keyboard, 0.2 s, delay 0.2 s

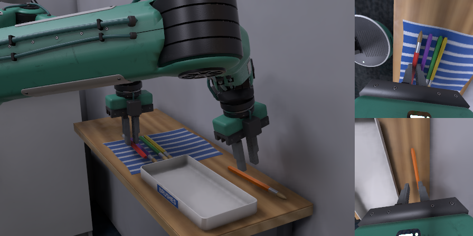R 140 415 922, 18 98 11, 82 -21 53, 24. L -130 435 1123, 0 100 0, 91 0 42, 10. Base. Camera 477, -1 32 95, 100 3 0

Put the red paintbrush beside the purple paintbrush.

L> d5 f9 w1 x2
